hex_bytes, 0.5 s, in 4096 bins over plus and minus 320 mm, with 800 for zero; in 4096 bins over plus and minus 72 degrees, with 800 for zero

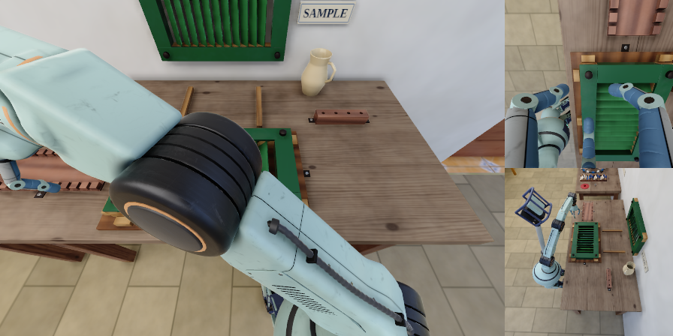R -365 319 207, 0 100 0, 51 0 86, 68, tips 0 -42 147, 36 21 147, -36 21 147. Base. Head -11 56. Camera 517, 0 83 56, 100 0 0

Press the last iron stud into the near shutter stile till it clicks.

done
